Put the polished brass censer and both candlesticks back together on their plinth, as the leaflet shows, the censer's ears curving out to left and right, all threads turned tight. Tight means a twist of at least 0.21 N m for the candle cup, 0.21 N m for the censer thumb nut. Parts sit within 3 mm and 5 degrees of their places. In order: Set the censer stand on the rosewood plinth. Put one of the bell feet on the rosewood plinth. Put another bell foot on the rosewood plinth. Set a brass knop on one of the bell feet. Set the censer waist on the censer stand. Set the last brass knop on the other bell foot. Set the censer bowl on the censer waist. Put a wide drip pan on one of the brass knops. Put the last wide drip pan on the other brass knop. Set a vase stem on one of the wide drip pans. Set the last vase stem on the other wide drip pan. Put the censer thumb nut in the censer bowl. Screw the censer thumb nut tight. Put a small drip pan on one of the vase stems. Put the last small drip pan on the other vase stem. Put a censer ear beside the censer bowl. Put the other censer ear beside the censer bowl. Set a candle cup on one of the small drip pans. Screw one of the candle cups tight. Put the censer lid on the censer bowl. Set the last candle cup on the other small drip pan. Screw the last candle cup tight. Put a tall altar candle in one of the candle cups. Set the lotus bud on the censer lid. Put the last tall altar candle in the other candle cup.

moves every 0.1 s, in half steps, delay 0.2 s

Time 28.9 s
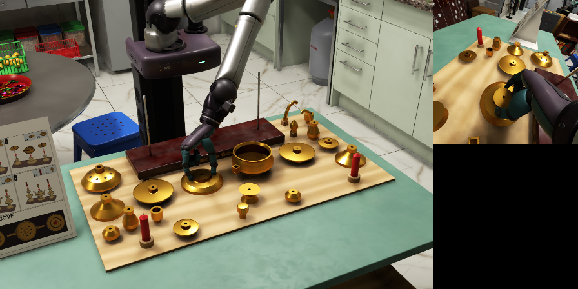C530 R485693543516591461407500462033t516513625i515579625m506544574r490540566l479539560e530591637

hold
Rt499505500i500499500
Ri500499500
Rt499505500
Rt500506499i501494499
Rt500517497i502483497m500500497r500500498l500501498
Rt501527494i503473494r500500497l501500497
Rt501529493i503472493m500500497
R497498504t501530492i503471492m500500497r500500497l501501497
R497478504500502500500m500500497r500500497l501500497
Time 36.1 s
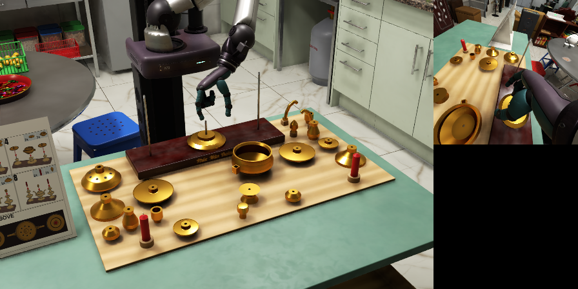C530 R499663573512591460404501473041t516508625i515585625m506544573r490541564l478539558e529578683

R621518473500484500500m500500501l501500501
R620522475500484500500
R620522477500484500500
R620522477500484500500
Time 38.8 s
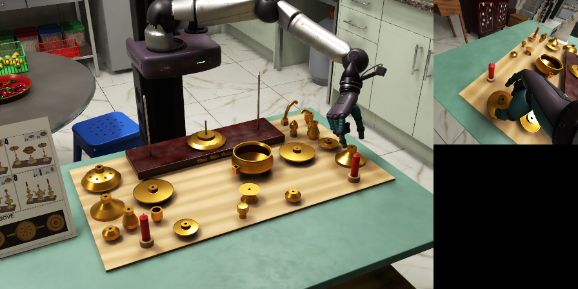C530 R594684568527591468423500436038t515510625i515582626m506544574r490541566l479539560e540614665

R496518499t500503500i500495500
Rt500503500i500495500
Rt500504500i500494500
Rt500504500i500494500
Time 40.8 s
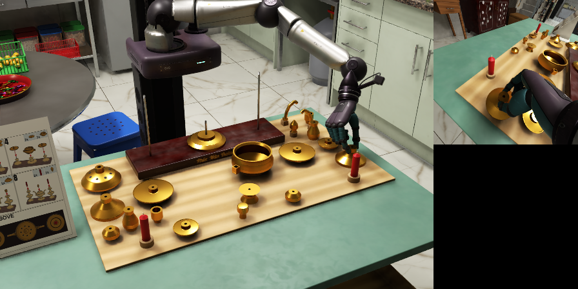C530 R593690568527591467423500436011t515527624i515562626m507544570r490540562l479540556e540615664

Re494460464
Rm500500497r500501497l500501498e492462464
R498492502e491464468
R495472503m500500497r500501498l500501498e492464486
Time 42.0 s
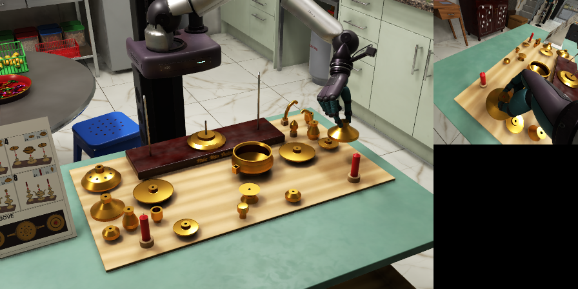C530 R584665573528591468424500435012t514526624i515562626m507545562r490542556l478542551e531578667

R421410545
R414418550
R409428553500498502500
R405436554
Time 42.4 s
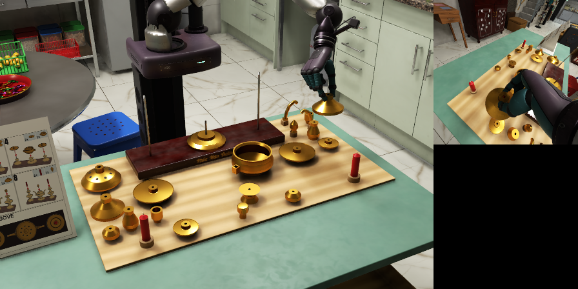C530 R573650580528590468425500434012t514526624i515562626m507545562r490542556l478542551e523565674

R401440556
R400440558500498500500
R400440558
R400442558e376432515
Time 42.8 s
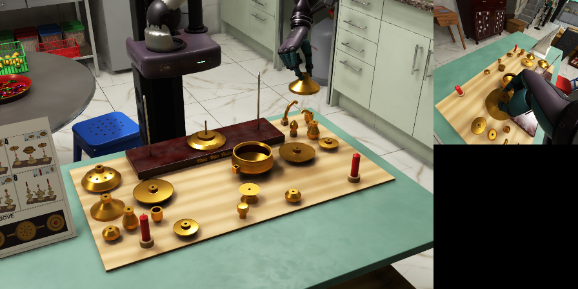C530 R555637590528591468425500433012t514526624i515562626m507545562r490542556l478542551e503548685

R401448556e361430484
R403466554500500500500t504522493i504478492r499501499e354434450
R414486548500498500500e371450435
R443510533e424474450
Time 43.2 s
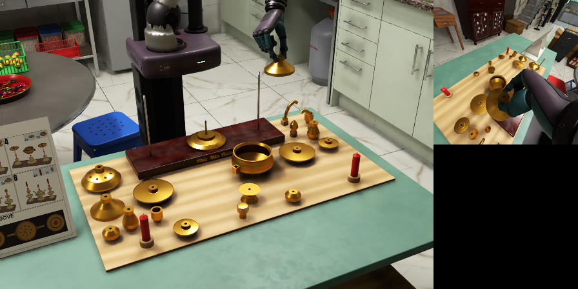C530 R537628601529591469426500433012t514526624i515562626m507545562r490542556l478542551e479535684

R471522517e476492473
R488520508e504502491
R495508503e505502497
Re500502498
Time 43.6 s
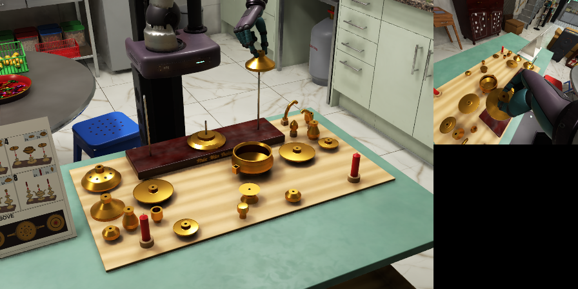C530 R528630606529591469427500432012t516527624i516562626m507545562r489543556l478542551e470532677

hold
hold
hold
R496502499500500502500
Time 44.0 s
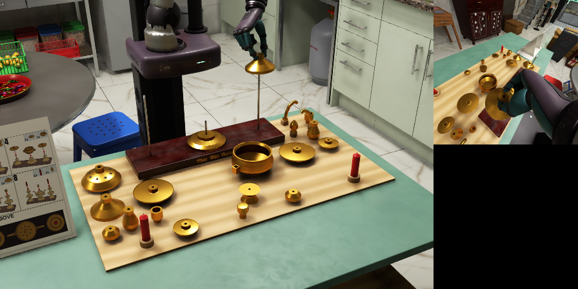C530 R528631606529591469427500432012t516527624i516562626m507545562r489543556l478542551e470532677

R494506499498500502500
R494510499498500502500
R494510501
R496510501
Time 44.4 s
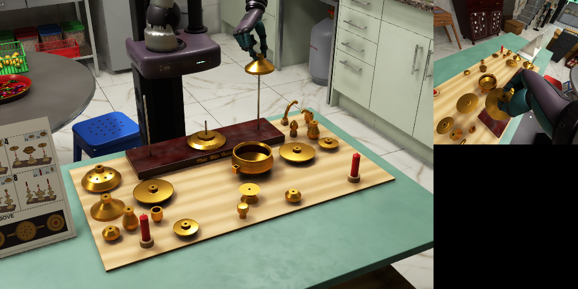C530 R527632606528591468427499432012t516527624i516562626m507545562r489543556l478542551e471533678

R496510501
R496510501
R498510502
R498510502
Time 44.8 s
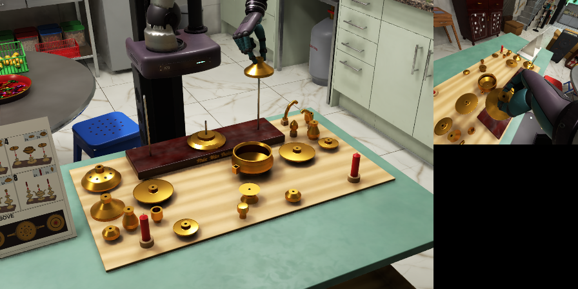C530 R527634606528591468427499432012t516527624i516562626m507545562r489543556l478542551e473533679

R498510500
R496508499
hold
hold
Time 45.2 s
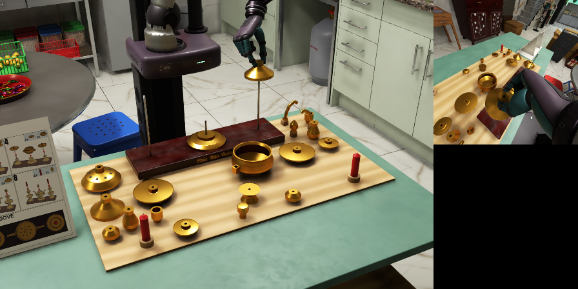C530 R527637606528591468427499432012t516527624i516562626m507545562r489543556l478542551e476534680

hold
R498522502
R500550502
R500580502
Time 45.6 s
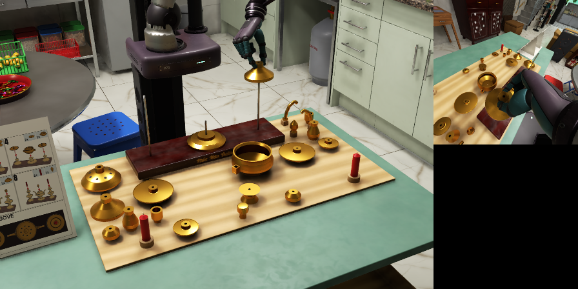C530 R527637606528591468427499432012t516527624i516562626m507545562r489543556l478542551e476534680

R498596502
R496606501
R496608501
R496608501e612590546
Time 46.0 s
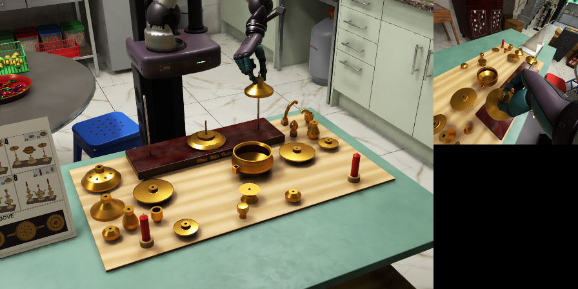C530 R528655606528591468427498432012t516527624i516562626m507545562r489543556l478542551e494542685

R496606501e608606558
R498592502e590610556
R498576502e566594542
R496552499
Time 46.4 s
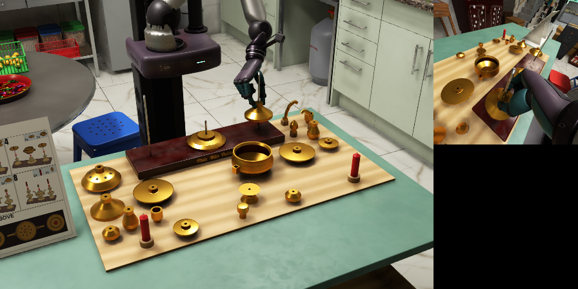C530 R527675606528591468427498432012t516527624i516562626m507545562r489543556l478542551e513560694

R496532499
hold
R498502502
hold
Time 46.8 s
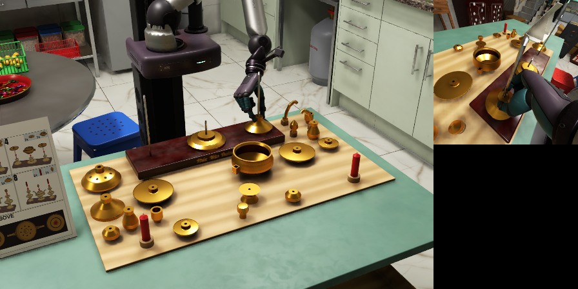C530 R527682606528591468427499432012t516527624i516562626m507545562r489543556l478542551e519569697

hold
hold
Re497488483
Re497482473
R496498499500500500500e496476465
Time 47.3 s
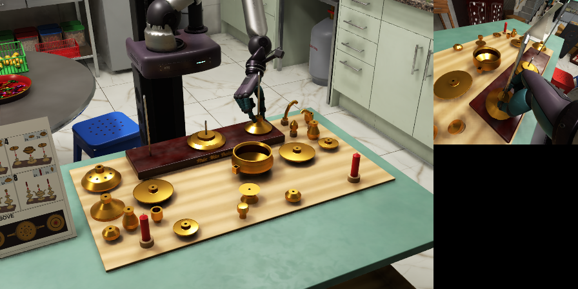C530 R527682606528591468427499432012t516527624i516562626m507545562r489543556l478542551e519569697

R498500500t501514496i502485495e496478467
Rt500503499i500496499e497482471
R495492503t500499500i500502500
R486470510t500497500i500504500
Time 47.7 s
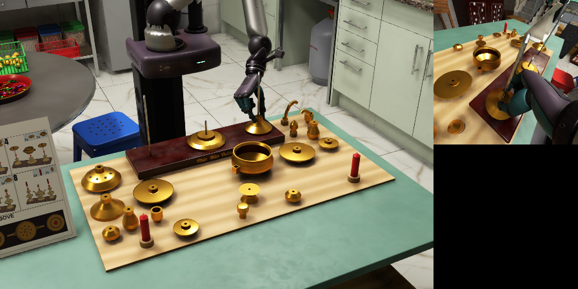C530 R527683606528591468427498432012t516526624i516562626m507545562r489543556l478542551e519565691

R475440518t500494500i500509500m500500501r500499501l500500501
R460412521t500486500i500517499m500499505r500498504l501498503
R446396521t500491500i500513499m500499506l501498506e381400495
R436388519500498500500t500496500i500507499m500500506r500499507l500499503e356394485
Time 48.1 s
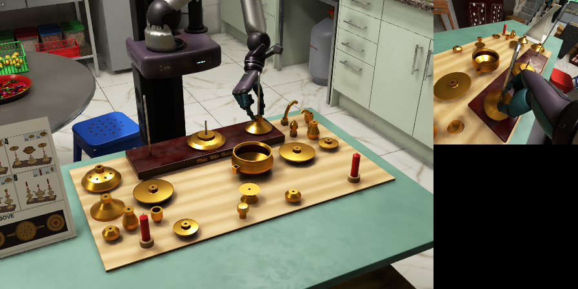C530 R525676608528591468427498432020t516522624i516568626m507545563r490542556l478542551e510556691

R427390511m499500506l501498503e335394457
R418398494500498500500t499502500i499499500m499500505r500499504l501498503e323406432
R409414474500498500500m500499504r500500502e319426407
R403436450500498500500r500500502l500500502e331452399
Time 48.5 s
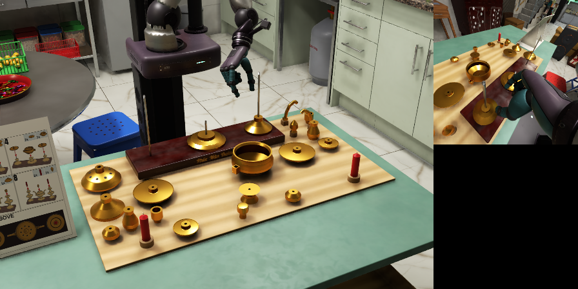C530 R514656611528591469428499431031t516515625i516578625m506544571r490541563l478539556e482537684

R400456432m500500502e352474409
R399472417498498500500m500500501l500501501e378490432
R400480411498498500500
R400484409498498500500
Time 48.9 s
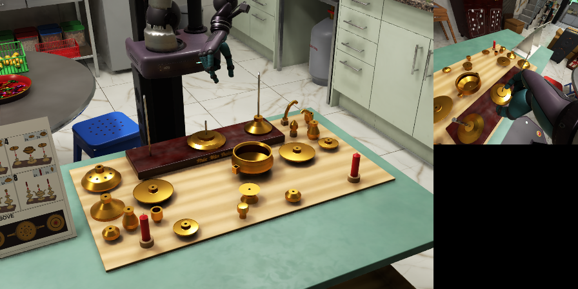C530 R497645602529591470429499430030t515516625i515578625m506544574r490540566l478539559e453530668

R400484409498498500500
R400484409e478502508
R400484409e527496517
R402484412e604494520
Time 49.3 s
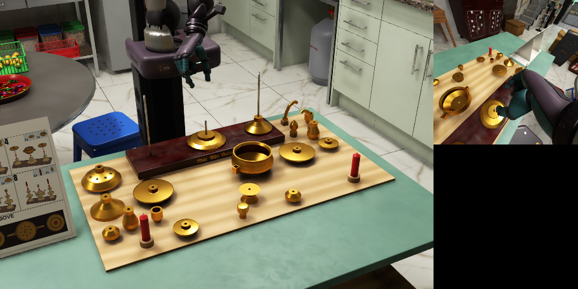C530 R480642586530591471430500428030t515516625i515578625m506544574r490540566l478539559e442531665

R407482415498498502500e655500507
R423484430e643506487
R439488443
R449490452
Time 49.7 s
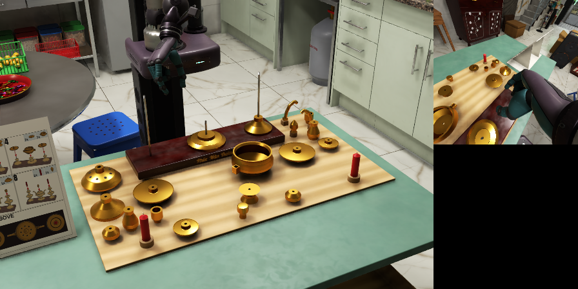C530 R465640572530591471431500428030t515516625i515578625m506544574r490540566l478539559e456530668

R453492457500500500500
R456492460500498500500
R458494460
R458498460
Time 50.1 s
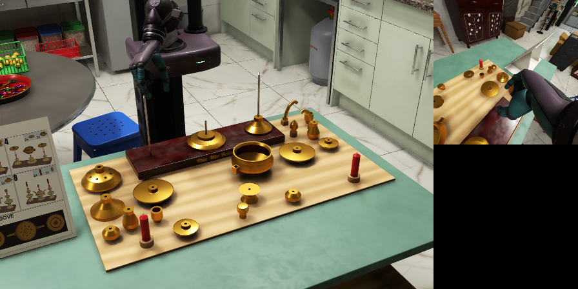C530 R454639562530591471431499427030t515516625i515578625m506544574r490540566l478539559e464531660

R458500460
R458500462
R454510451500498498500
R444524435
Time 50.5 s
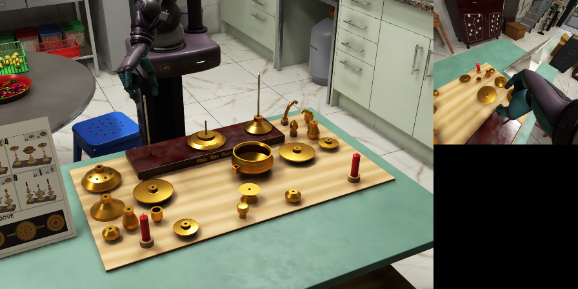C530 R448639555530591471432499427030t515516625i515578625m506544574r490540566l478539559e460532653

R437544420e460530395
R438564414500498500500e471542379
R446580413
R454590417498498500500
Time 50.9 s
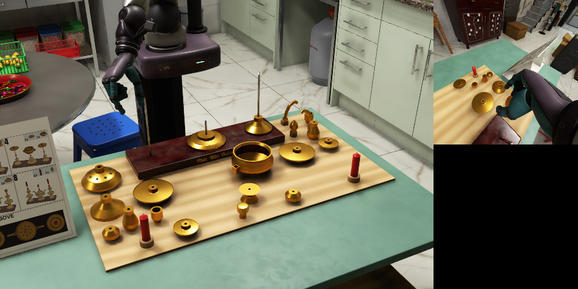C530 R438644543531591472433500426030t515516625i515578625m506544574r490540566l478539559e452536636

R459596420498498500500
R463598422
R463598422498498502500
R463598422
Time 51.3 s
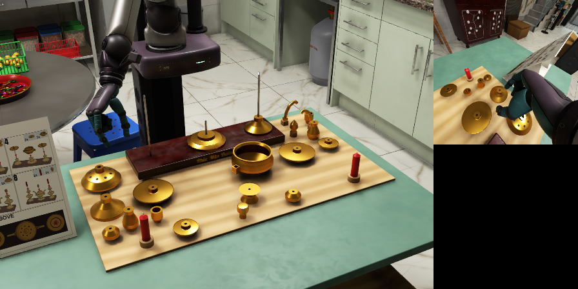C530 R431660527532590472434501425030t515516625i515578625m506544574r490540566l478539559e449548614

R469590434500498502500
R479576456
R489554480
R497528493
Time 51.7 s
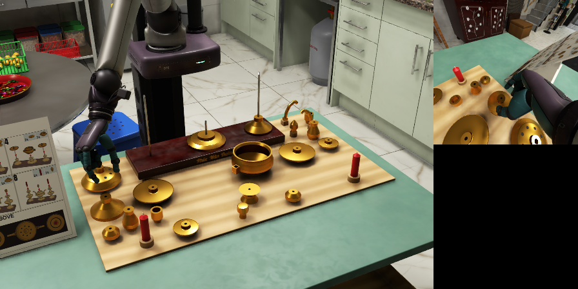C530 R425678514532591473435500424030t515516625i515578625m506544574r490540566l478539559e445563599

hold
hold
hold
R500500502
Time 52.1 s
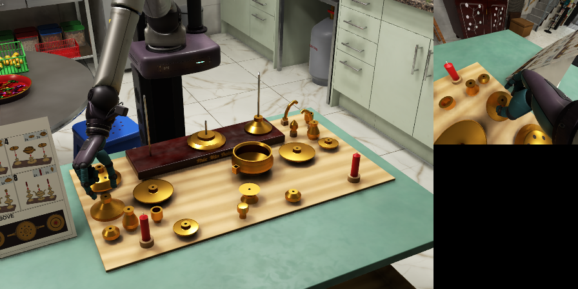C530 R424683512532591473435500424030t515516625i515578625m506544574r490540566l478539559e446567597

hold
R499506504t500505500i500495500
R499518504e512518488
R501530506t500505500i500495500e517526483
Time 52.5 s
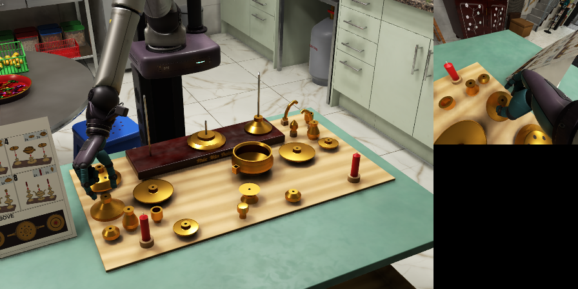C530 R424683512532591472435500424029t515517625i515577625m506544574r490540566l478539559e446567596

R501534504t500504500i500495500e516528480
R502526502t500504500i500495500e511522484
Rt500504500i500495500e506514491
Rt500505500i500495500
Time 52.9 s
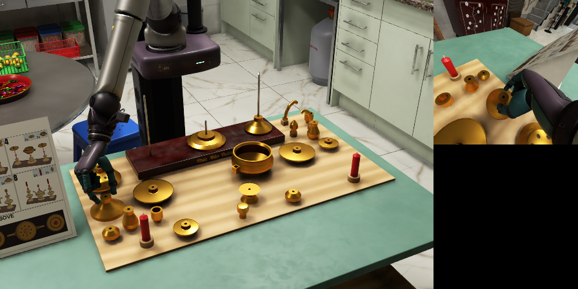C530 R424689513532591473435500424020t515522625i515570625m506543574r490540566l478539559e448571593

Rt500505500i500495500
Rt500505500i500495500
Rt500500499i500495500
Rt500503499i500497499
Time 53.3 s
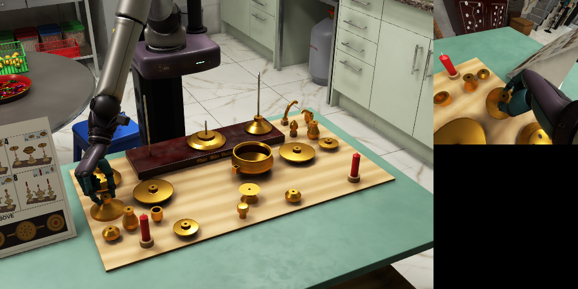C530 R424690513532591473435500424013t515526625i515565626m506543574r490540566l478539559e449572593

Rt501511497i502490497m500500498r500500499l501500499
Rt502519495i503484494m500500497r500500497l501500497
Rt502522494i503481494
Rm500500497r500500497
Rt502520494i503482494m500500497r500500497l501500498
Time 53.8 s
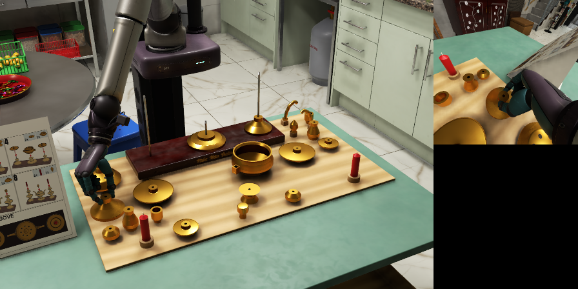C530 R424690513532591473435500424010t515528624i516563625m507544572r490540563l479539557e449572593

Rm500500497l501501498
Rm500500497r500500497l500500498
R502498502m500500497r500501497l500500498
hold
Ri502481493m500500497r500501497l500501498
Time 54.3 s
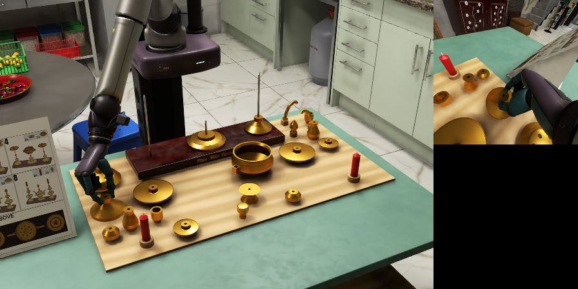C530 R424690513532591473435500424010t515528624i516563625m507544568r490540560l479540554e449572593

hold
hold
R503476507m500501498r500501499l500501499
R506452511500496498500
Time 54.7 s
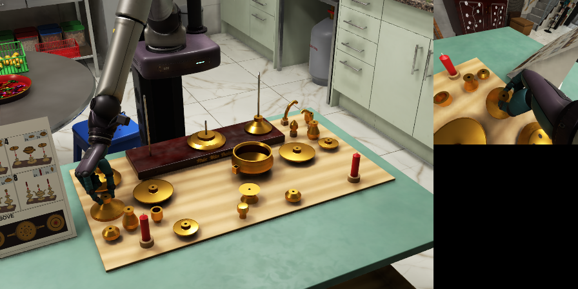C530 R424690513532591472435500424010t515528624i515564625m507544565r490541557l478540552e449572593

R511422528498488500500e469434549
R514404547498480500500r500501499e453416569
R521396563500474500500e442410587
R523394567500470500500e427414601
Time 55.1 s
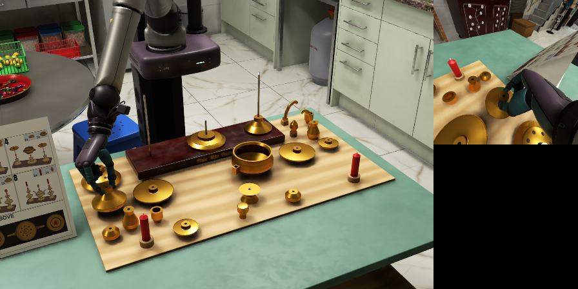C530 R426679517534591474440500420011t515528624i515563625m507545563r490542556l478541551e445562600

R525396567500470500500e422424610
R525396565500470500500e444432608
R525394565500470500500e488438600
R527396568500470500500e527442590
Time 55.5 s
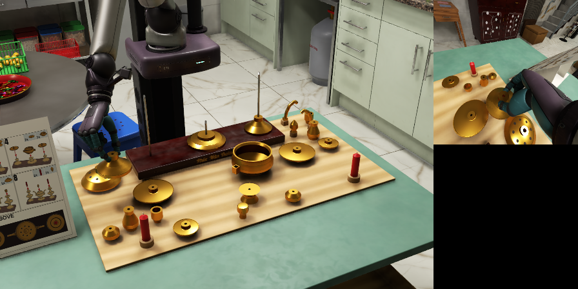C530 R430661529537591480455499411011t515528624i515563625m507545563r490543556l478541551e434547619

R526398570500470498500
R526396572502470498500
R524394571502470498500
R526396572502470498500
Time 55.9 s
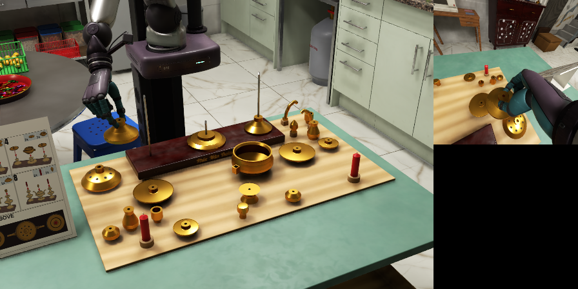C530 R435643540540591487472499404011t515528624i515563625m507545563r490543556l478541551e440537635

R529406576500468498500
R532424585500466500500
R534462593500466500500
R536498596502468500500
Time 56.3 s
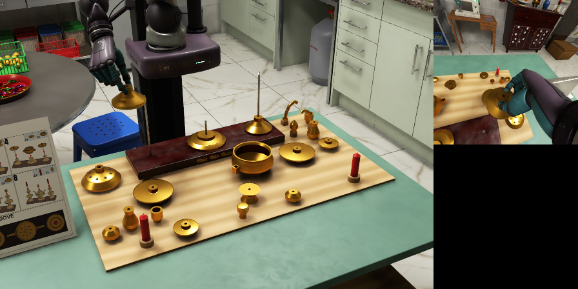C530 R440627554542591495490499400011t515528624i515563625m507545563r490543556l478541551e447532651

R530526574502478498500
R516536546500488498500
R505528519500494498500
hold
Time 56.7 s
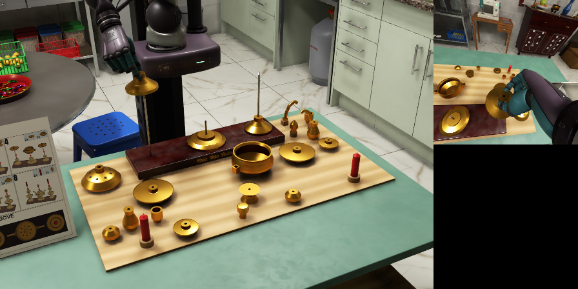C530 R446629568542591502505500400011t515528624i515563625m507545563r490543556l478541551e449531658

R500502502
hold
hold
R500498502
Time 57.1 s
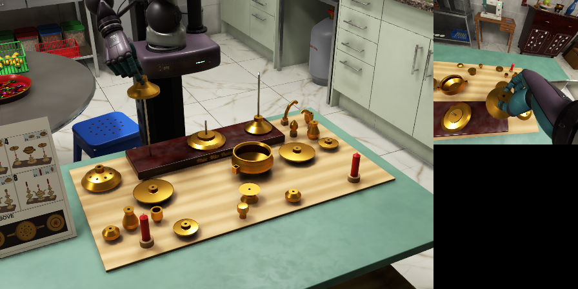C530 R446631568542590503506500400011t515528624i515563625m507545563r490543556l478541551e448531656

R500504502
R500508502
R500510502
R500510502
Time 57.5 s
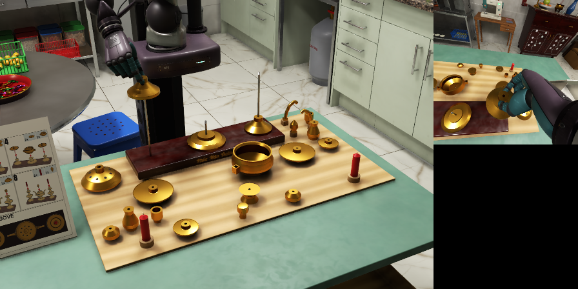C530 R446632568543590503506500400011t515528624i515563625m507545563r490543556l478541551e448531656

R500510502t504520494
R498510500
R498510502
R498512502
